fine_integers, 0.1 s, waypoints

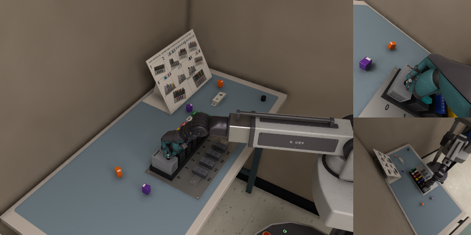R 700 31 113, 4 8 -100, 95 -31 1, 0, tips 15 39 122, 24 59 122, 6 49 122, -8 29 67, -17 30 59. Base. Camera 448 968 1142, 18 -74 -65, -97 -24 1
70008,3122,11276,-25133,-18171,-1195,0,1510,3937,12214,2407,5924,12224,594,4892,12169,-800,2946,6657,-1748,3049,5905,0,0,0

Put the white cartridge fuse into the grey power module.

70008,3122,11076,-25135,-18171,-1197,203,1522,3898,12182,2364,5901,12218,591,5153,12135,-857,2947,6605,-1623,3063,5946,-40,0,0
